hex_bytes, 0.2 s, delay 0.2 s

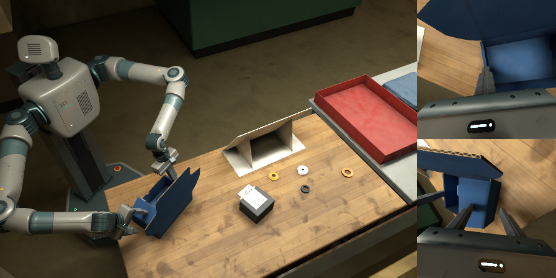R -324 1250 663, 31 84 45, -48 55 -69, 79. L -186 1253 873, 24 97 -8, -58 7 -81, 0. Base. Camera 1348, -2 74 67, 100 3 0

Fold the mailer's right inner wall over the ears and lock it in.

7F78538BA6E97FC80798F800800800800800800FFF800800800
